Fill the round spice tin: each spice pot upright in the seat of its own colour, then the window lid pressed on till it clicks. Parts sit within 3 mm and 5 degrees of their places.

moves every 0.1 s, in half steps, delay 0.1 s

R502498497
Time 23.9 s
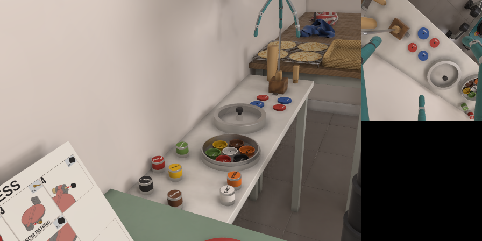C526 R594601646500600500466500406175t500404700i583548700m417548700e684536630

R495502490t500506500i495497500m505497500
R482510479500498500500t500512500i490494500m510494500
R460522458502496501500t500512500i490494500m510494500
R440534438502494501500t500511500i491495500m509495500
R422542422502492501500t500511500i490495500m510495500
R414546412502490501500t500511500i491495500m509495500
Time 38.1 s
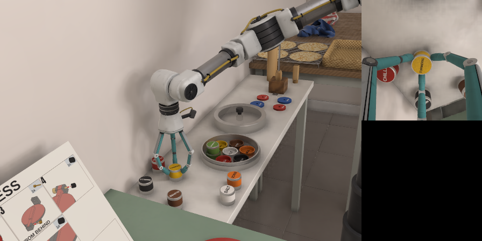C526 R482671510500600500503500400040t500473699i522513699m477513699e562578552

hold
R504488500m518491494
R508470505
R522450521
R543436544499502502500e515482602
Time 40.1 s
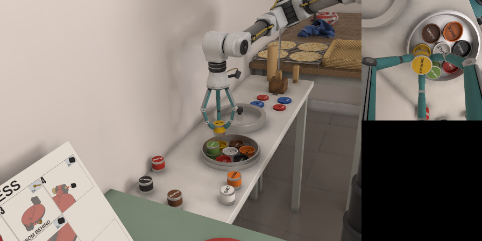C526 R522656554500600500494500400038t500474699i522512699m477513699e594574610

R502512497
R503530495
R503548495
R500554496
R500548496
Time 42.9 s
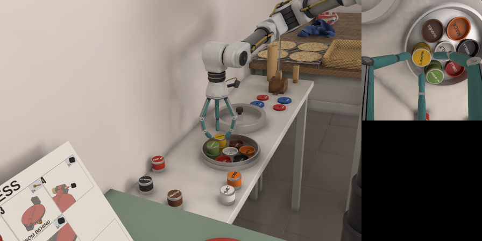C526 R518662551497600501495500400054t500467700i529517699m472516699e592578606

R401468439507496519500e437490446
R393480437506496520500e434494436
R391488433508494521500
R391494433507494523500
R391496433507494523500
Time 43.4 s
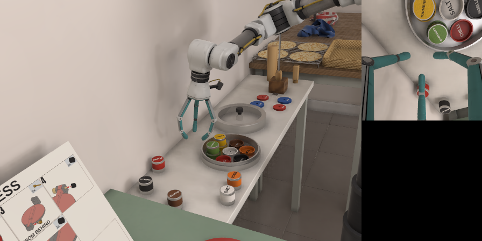C526 R495658538483598505499505400054t500467700i529517699m472516699e578577592

R390500434507494523500
R395502438507494523500
R406506442506496520500
R424508452505496518500
R446510466503498514500
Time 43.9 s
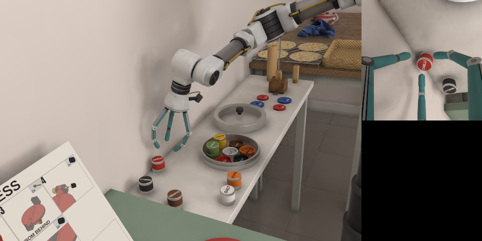C526 R473658526469595508501509400054t500467700i529517699m472516699e568578575

R466510478504498509500
hold
hold
hold
R502498497
hold
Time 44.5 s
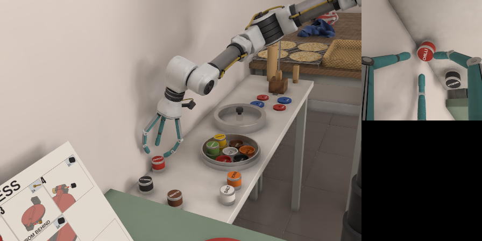C526 R468660524465593509502510401054t500467700i529517699m472516699e567578570

R502500497
R502512497
R502526497498500499500
R502544497
R501552498
R504550498e504518483
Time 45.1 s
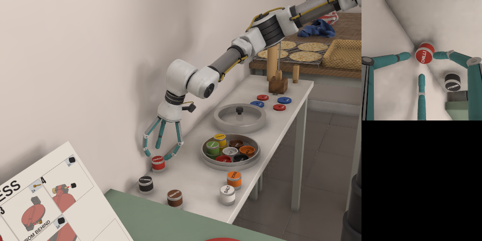C526 R468665523465594508502509400054t500467700i529517699m472516699e568581568

R503538499e503512488
R501522498
hold
R502502497
hold
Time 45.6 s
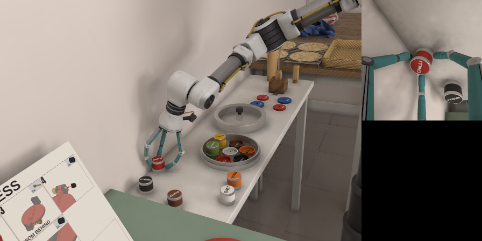C526 R468672523465594508502509400054t500467700i529517699m472516699e568583567

hold
R501498498
Rt500506500i496498500m504498500
hold
Rt500506500i496498500m504498500
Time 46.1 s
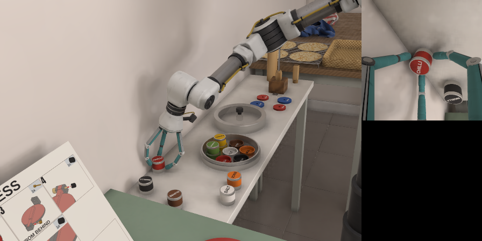C526 R468672523465594508502509400046t500471700i526515699m474515699e568583567

Rt500504500i496497500m504498500
Rt500502500i499499500m501499500
Rt500507498i493496498m508494498
Rt500512496i487493496m515491495
Rt500514496i483491495m518489494
R506490499t500513496
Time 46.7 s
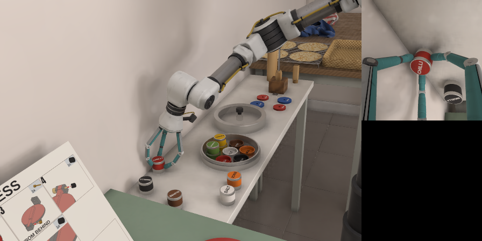C526 R468672523465594508502509400040t500475699i523514699m477515699e568583567

R513476499m517488495
R533460500
R563450502
R591448506499500497500
R612452507
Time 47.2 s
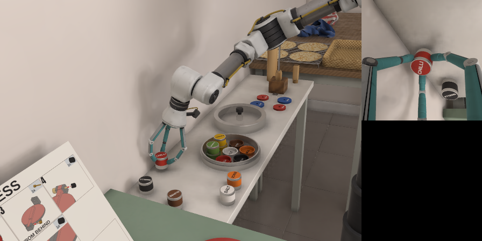C526 R475666524465593508502509400040t500475699i523514699m477515699e571582576

R622458507e546496584
R627466505500502496500
R630472505
R632478506499502494500
R627484505
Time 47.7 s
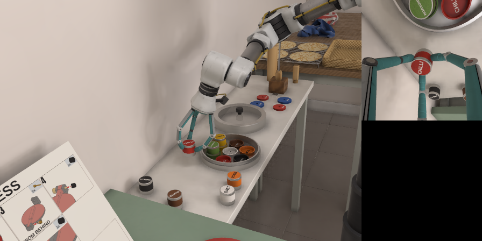C526 R501658526467594508501509400040t500475699i523514699m477515699e582583593

R617488506
R595496504500500496500
R570502502
R542504501
R523504498
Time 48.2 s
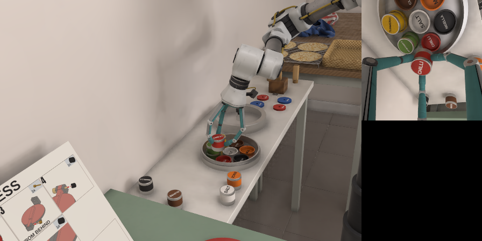C526 R522657527469595508501508400040t500475699i523514699m477515699e591585600

hold
hold
Rt500511497i483492495m517487494
hold
R499500497
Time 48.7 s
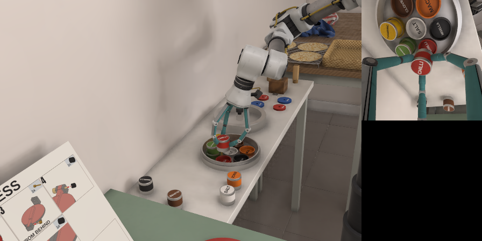C526 R524658527469595508501508400040t500475699i522514699m476514699e591585600

R499514497
R499530497497500501500
R501546498
R501552498
R503548499
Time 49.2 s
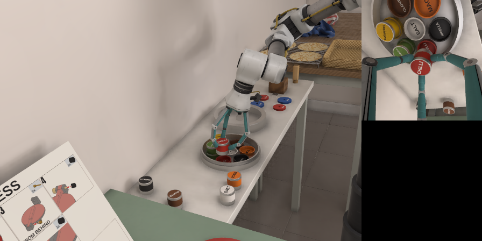C526 R523663527469595506501507400040t500475699i522514699m476514699e593588600

R501536498e507510497
R501526498e503504499
R502520497i485491495m518489494
R502512497
hold
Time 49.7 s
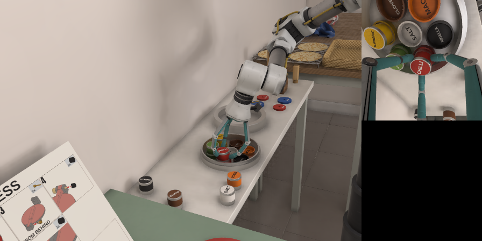C526 R523671528469595506501507400040t500475699i522514699m476514699e593590599

R501500498
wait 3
Rt500509498i488494497m514492496
Rt500503499i496498499m505497499
Rt500499500i501500500m499500500
Rt500499500i501500500m499500500
Rt500498500i501501500m499501500
Rt500498500i502501500m498501500
Rt500495500i504502500m496502500
Ri504502500
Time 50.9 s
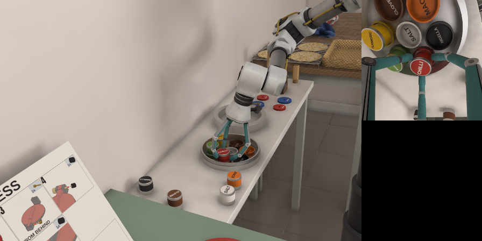C526 R523671528469595506501507400046t500472699i525515699m473516699e594590599

Rt500496500m499500500
hold
R499496497
R499480497
R499460497
R493430493
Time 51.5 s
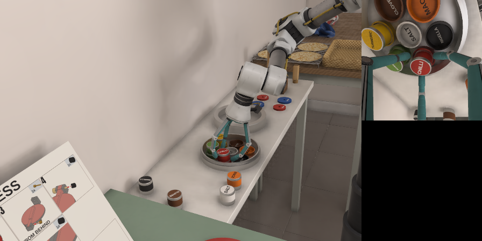C526 R523670528469595506501507400053t500467699i528517699m472517699e593589599

R480412487498498499500
R446420473495494497500
R414440457492492495500
R391466444490490494500
R381482441490488494500
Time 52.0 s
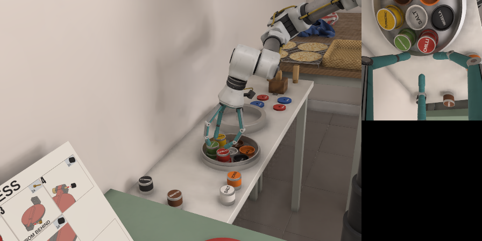C526 R514656523471596502504504400053t500467699i528517699m472516699e584582595

R378492439490488494500
R377498440489488495500
R378504439489488495500
R378508441489488495500
R380510440489488495500
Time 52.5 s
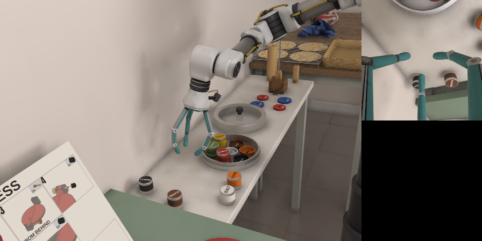C526 R488655509476597492513495401053t500467699i528517699m472516699e569578576

R381514441489490495500
R390518446489490498500
R401520454492492497500
R427522465494494498500
R450518475496496500500
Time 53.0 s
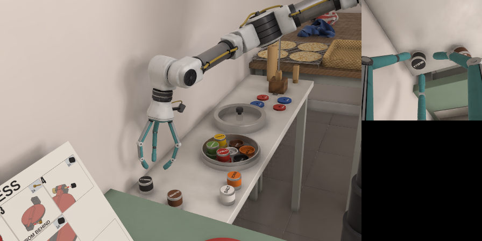C526 R464659497482597483521487403053t500467699i528517699m472516699e559573545

R474514488
hold
hold
hold
R506498499
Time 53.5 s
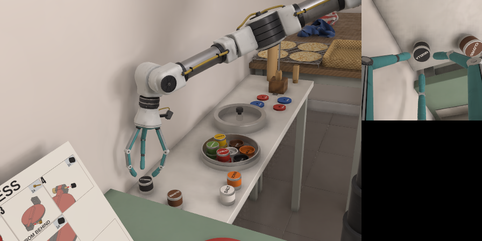C526 R459662495482597481522485404053t500467699i528517699m472516699e559571535

hold
hold
hold
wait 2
R504496500
R506496502
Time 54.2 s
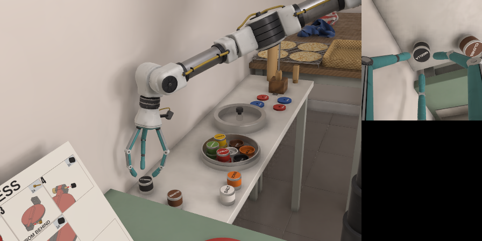C526 R459662495482597482522486403053t500467699i528517699m472516699e559572536

hold
R504498500
hold
hold
hold
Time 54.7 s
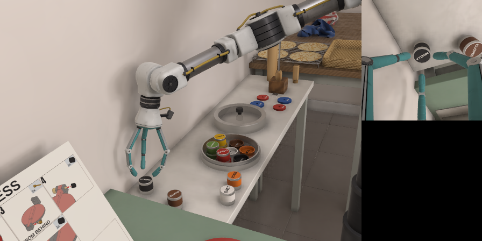C526 R460662495482597482522486403053t500467699i528517699m472516699e559572537

R504500498
R504514498e506532483
R504532498e510560473
R506548499e513582468
R504550500e511578469
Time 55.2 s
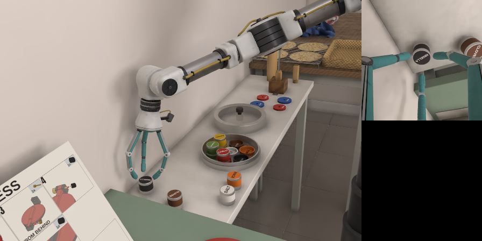C526 R460666495482597481522485404053t500467699i528517699m472516699e560580534

R504540498e508562469
R503522499e507538471
Re504514479
hold
hold
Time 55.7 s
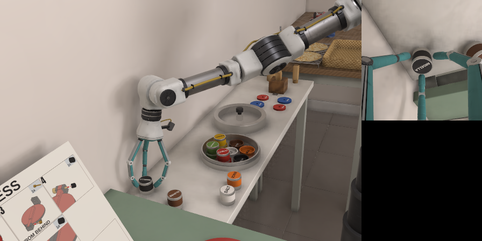C526 R460672495482597481522485403053t500467699i528517699m472516699e562589530

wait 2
Rt500504500i496497500m504498500
Rt500509500
Rt500504500m504498500
Rt500503500i496498500m504498500
Rt500499500i499500500m501499500
